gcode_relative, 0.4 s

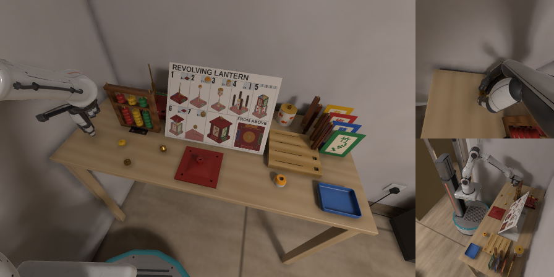R 639 188 40, -1 0 -100, 70 71 -1, 14, tips 22 49 176, 34 85 178, 8 85 177, -14 61 79, -31 60 72. Camera 107 -293 622, 66 -1 -75, 2 -100 3

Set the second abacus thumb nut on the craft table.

G91 G1 X0.4 Y-0.1 Z-12.5 A0.1 B-0.2 C0.0 S0.3
M100 (thumb) -1.6 -5.3 1.1
M100 (index) 0.6 1.9 0.4
M100 (middle) 1.1 3.0 0.8
